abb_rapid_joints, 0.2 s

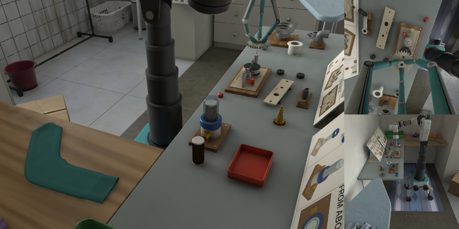R joints 69 37 -75 114 -105 98 95, 402 -58 964, 1 1 -100, -93 37 0, 17, tips 0 -15 197, 13 8 198, -12 8 198. Torso joints 433. Base. Camera 543 -1125 1377, -34 76 -56, 92 38 -5
MoveAbsJ [69.4,36.5,-75.1,113.6,-105.2,97.9,95.3], vmax, fine, tool0;
g_MoveTo 16.6;
Set_thumb [0.0,-15.0,197.3];
Set_index [13.0,7.7,197.8];
Set_middle [-11.8,7.6,198.1];
Set_torso [433.4];
Set_base [0.0,0.0,0.0];

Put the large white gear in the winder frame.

MoveAbsJ [68.1,38.3,-76.2,115.2,-106.2,96.8,91.9], vmax, fine, tool0;
g_MoveTo 2.1;
Set_thumb [0.0,4.1,191.4];
Set_index [-15.0,-7.3,185.8];
Set_middle [14.3,-8.4,186.0];
